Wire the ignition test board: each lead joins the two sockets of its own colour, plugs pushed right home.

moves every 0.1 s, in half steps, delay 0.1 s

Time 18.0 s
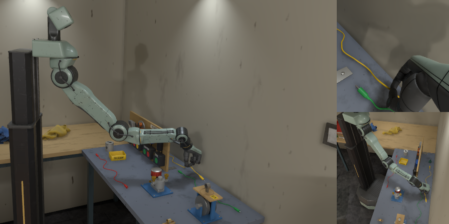C514 R541694696499600500573501568000t522548630i525563631m508552578r487550570e437636671

R500474498502500492500i502489494m500501498
R503452495503498484500t502513493m500501498r500502499
R504434491504498480500
R505418489507498477500i502489493
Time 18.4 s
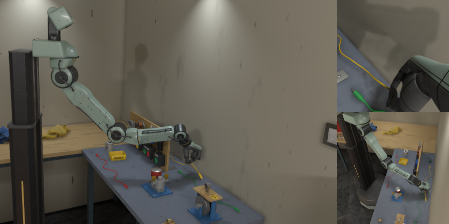C514 R542686695508600502572493569000t522548630i525563631m508554576r487552568e435639670

R505408489508498473500
R505402489508498471500
R503402488506498471500r500500499
R502402490502498472500i495490493
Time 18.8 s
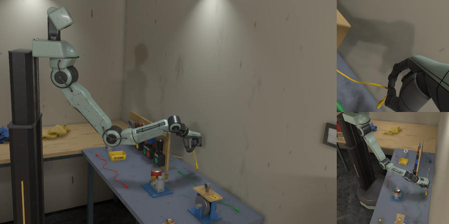C514 R544665693528596507568475569000t526548630i532562632m508554576r487552568e429643668

R500402492500498473500
R499402494497498475500i494491494
R499402494495498474500
R499402496495498476500i497490493
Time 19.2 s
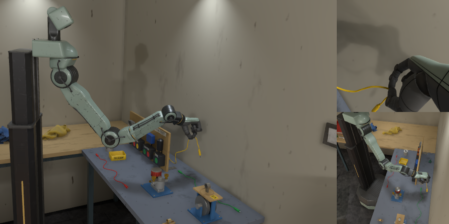C514 R545643691547588507560462570000t523549630i527563632m508554576r487552567e428645667

R497408495497498479500
R499416496497498485500i502488492
R499422496498500489500
R500428498499500494500
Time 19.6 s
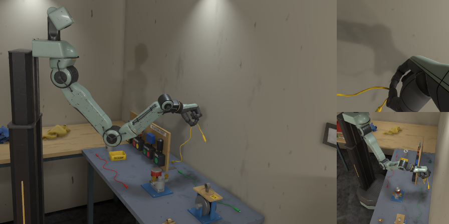C514 R545623690559580505553456572000t522549630i526563632m508554576r487552567e430643666

R500436500
R502436500
R500438500
R496438499
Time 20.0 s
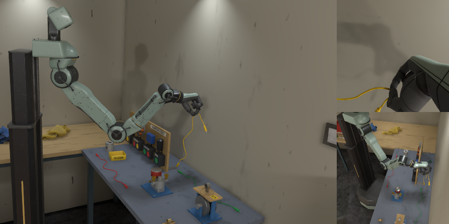C514 R545608690561579505553455572000t522549630i526564632m508554576r487552567e437637665

R494436499
R486432497
R479428495
R469426491
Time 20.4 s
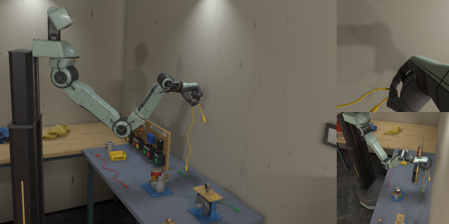C514 R543593689561579505553455572000t522549630i526564632m508554576r487552567e443629665

R462428487500498500500
R455434482500496500500
R448444476500494500500
R439456468498490500500
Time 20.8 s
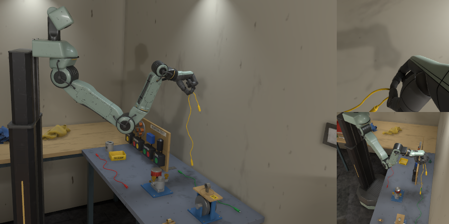C514 R534578686561579506551455573000t522549630i526564632m508554576r487552567e448622662

R432464463498488502500
R429470458500486502500
R429474458500484502500
R437476461499486504500
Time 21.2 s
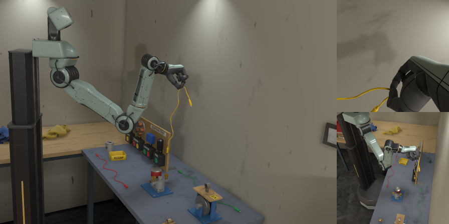C514 R519570678561579511544456578000t522549630i526564632m508554576r487552567e449619652

R447480470499488504500
R462488479500492502500
R476492487500494502500
R489496494
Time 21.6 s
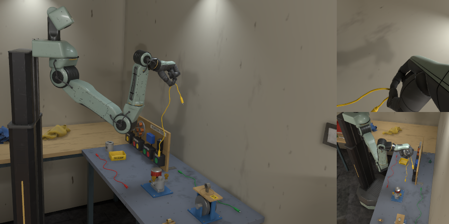C514 R508566672559579514538457582000t522549630i526564632m508554576r487552567e448616642

hold
hold
hold
hold
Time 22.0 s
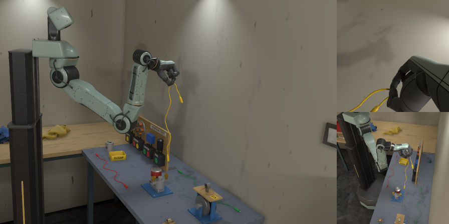C514 R507566671558580515538457582000t522549630i526564632m508554576r487552567e448615641

hold
hold
hold
hold
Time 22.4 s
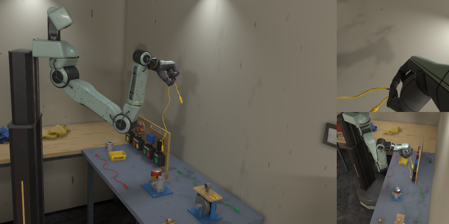C514 R507566671558580515538457582000t522549630i526564632m508554576r487552567e448615641

hold
hold
hold
hold
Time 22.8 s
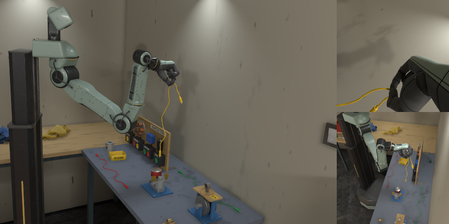C514 R507566671558580515538457582000t522549630i526564632m508554576r487552567e448615641

hold
hold
hold
B499500502
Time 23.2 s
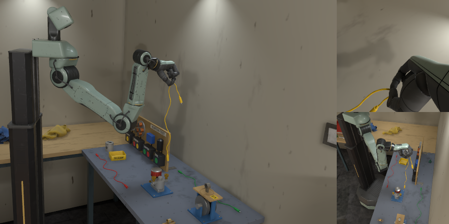C514 R507566671558580515538457582000t522549630i526564632m508554576r487552567e448615641

B493500510
B484500523
R493496503 B475499536
R491494504 B467499546
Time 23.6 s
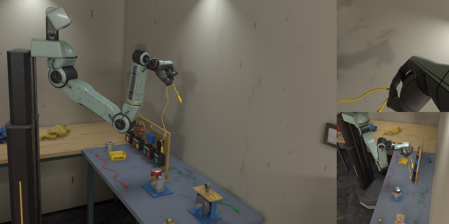C514 R503567678557580518534457584000t522549630i526564632m508554576r487552567e445615644

R493496504 B462498552
B459498556
B459498557
B460498554
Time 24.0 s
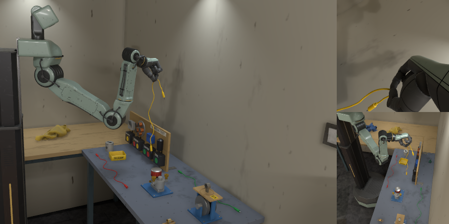C514 R481566700554580527520457588000t522549630i526564632m508554576r487552567e432615656

B464498550
B470499541
B478499530
B487500518
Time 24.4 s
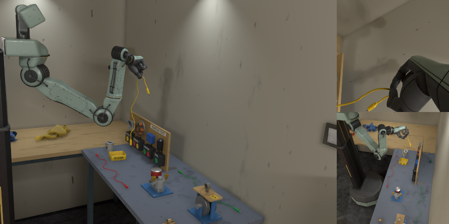C514 R460566716550580534507457590000t522549630i526564632m508554576r487552567e417615666

R507504500
R507502497
R506502499
R500500500
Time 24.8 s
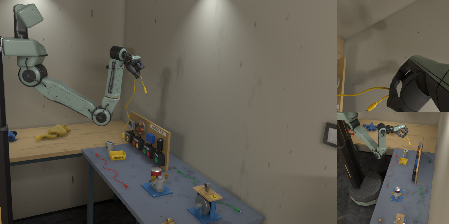C514 R458566718549580535505457590000t522549630i526564632m508554576r487552567e414615668

hold
hold
hold
hold
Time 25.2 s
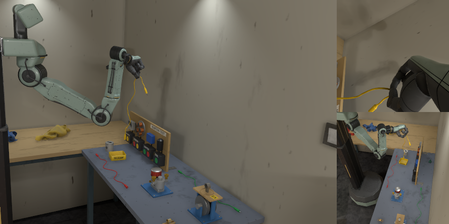C514 R458566717549580535505457590000t522549630i526564632m508554576r487552567e414615668

hold
hold
hold
hold
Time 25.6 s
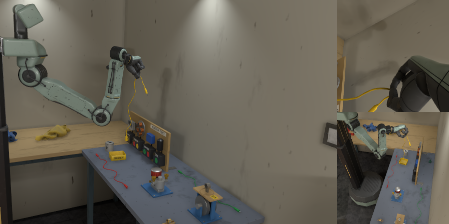C514 R458566718549580535505457590000t522549630i526564632m508554576r487552567e414615668

hold
hold
hold
hold
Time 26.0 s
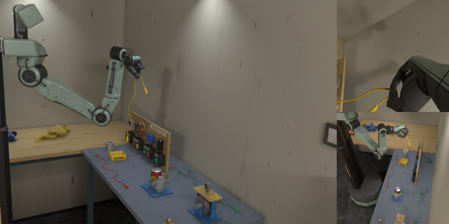C514 R458566718549580535505457590000t522549630i526564632m508554576r487552567e414615668

hold
hold
hold
hold
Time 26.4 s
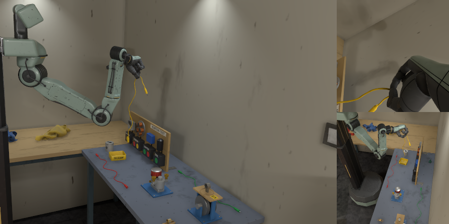C514 R458566718549580535505457590000t522549630i526564632m508554576r487552567e414615668

hold
hold
hold
hold
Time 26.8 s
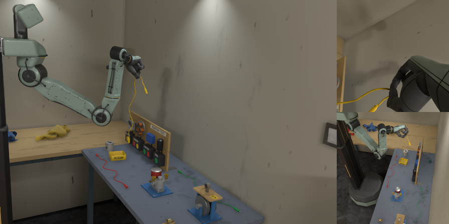C514 R458566718549580535505457590000t522549630i526564632m508554576r487552567e414615668

hold
hold
hold
hold
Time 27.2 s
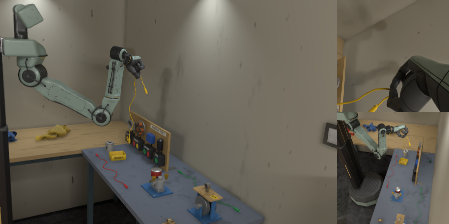C514 R458566718549580535505457590000t522549630i526564632m508554576r487552567e414615668

hold
hold
hold
hold
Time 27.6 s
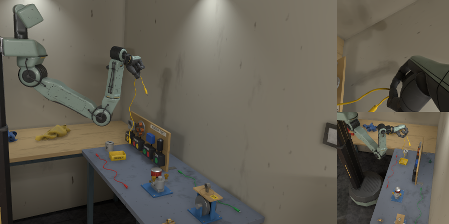C514 R458566718549580535505457590000t522549630i526564632m508554576r487552567e414615668

hold
hold
hold
hold
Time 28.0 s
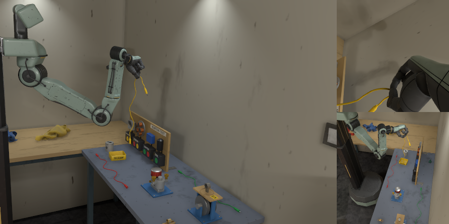C514 R458566718549580535505457590000t522549630i526564632m508554576r487552567e414615668

hold
hold
hold
hold
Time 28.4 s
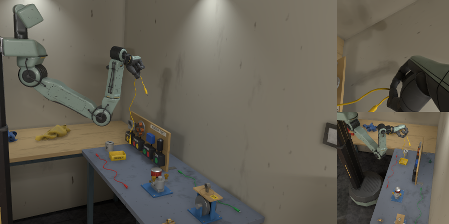C514 R458566718549580535505457590000t522549630i526564632m508554576r487552567e414615668

hold
hold
hold
hold
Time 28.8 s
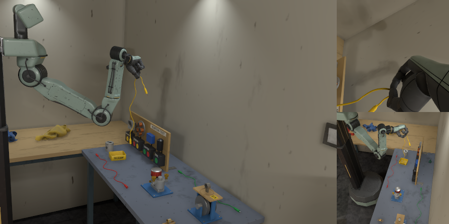C514 R458566718549580535505457590000t522549630i526564632m508554576r487552567e414615668

hold
R503510502498500499500
R506524506496498495500t502511493i502490493
R509540511496496492500t502510494
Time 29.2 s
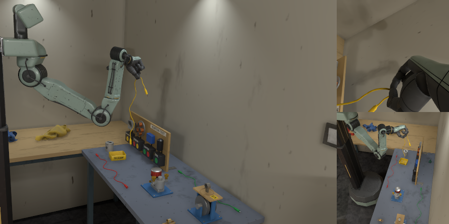C514 R459568718549580535505458591000t522549630i526564632m508554576r487552567e414616668

R513556513492496490500t501509494i500491494
R516568516489496488500i497492495
R517574518490494486500t499509495
R514576514492494487500i500492495
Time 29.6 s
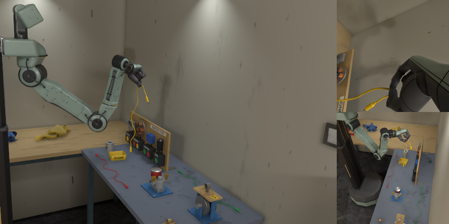C514 R462581721555578531498464593000t522548630i526563632m508554576r487552567e408624671

R510574509492496490500
R502568504494498491500
R495562497496498495500t501508495
R488558489
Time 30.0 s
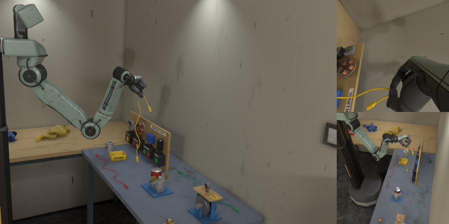C514 R464597723559575529493469595000t522548630i526563632m508554576r487552567e399636672

R480558484i500493495
R471558478
R466558472
R462560467
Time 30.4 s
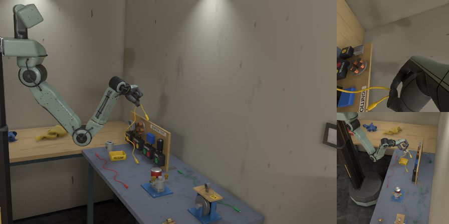C514 R459610718559575529492469595000t521548630i525564632m508554576r487552567e388646669

R459560465
R462560463497500501500
R469562460
R481566456494500501500
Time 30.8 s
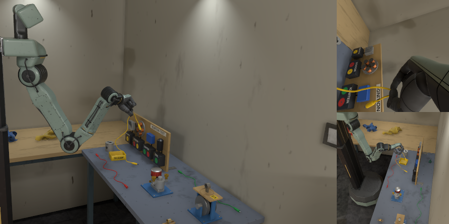C514 R450624710560575529492470595000t521548630i525564632m508554576r487552567e374655665

R495568453490500501500
R507572450487500501500
R514574447486500500500
R520574449487498501500
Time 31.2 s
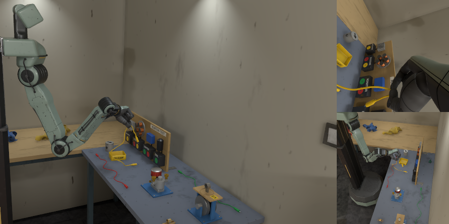C514 R450639699560577524492476597000t521548630i525564632m508554576r487552567e363660661

R524574454488496504500
R532574464489492509500
R538574472490488515500
R545570480492484519500
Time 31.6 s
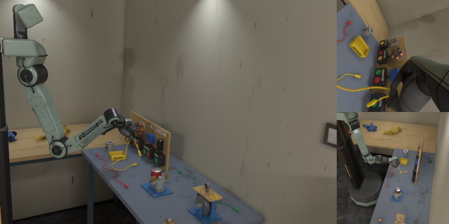C514 R456656690555581520488484598000t521548630i525564632m508554576r487552567e361661659

R547566484493482522500
R543564486493484522500
R541564486494484520500
R527560485493486517500
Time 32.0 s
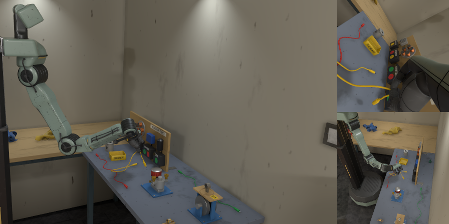C514 R465672686538590522477486596000t521548630i525564631m508554576r487552567e374655657

R511558481491490513500
R493554478490492508500
R475548476491494503500
R466546475492498502500
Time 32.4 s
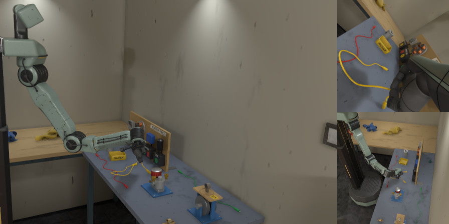C514 R466685682528594520470489595000t521548630i525564631m508554576r487552567e381650655

R465546477491498499500
R468544479491498499500
R472542481492498502500
R475542480493500503500
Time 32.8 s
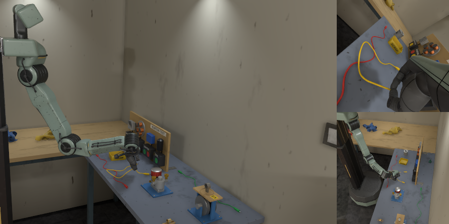C514 R459695676528595514469495595000t521548630i525564631m508554576r487552567e374654655

R477540484494500501500
R480536487494500501500
R481532489496500502500
R484526492496500502500
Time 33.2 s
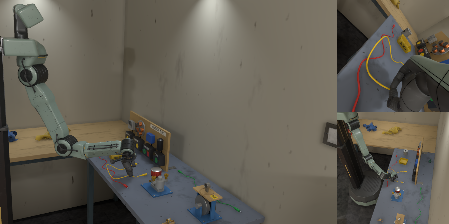C514 R453705672527596510468499595000t521548630i525564631m508554576r487552567e369657655

R490518493
R493510496497500501500t502506496i501495496m500500502r500499502
Rt501498498i500503498m500497504r500498506
Rt501489499i499511499m500497509r500497509
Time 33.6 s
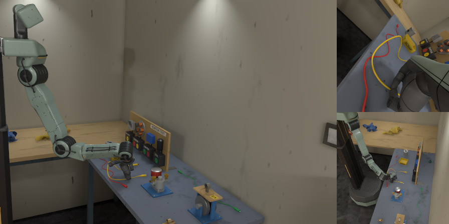C514 R452707671526596509468500595000t521548629i525564631m508553577r487551568e367658656

Rt501487501i499513500m500500507r500499507
Rt500490501i499510501m500501505r500499506
Rt500496500m500501506r500499504
hold
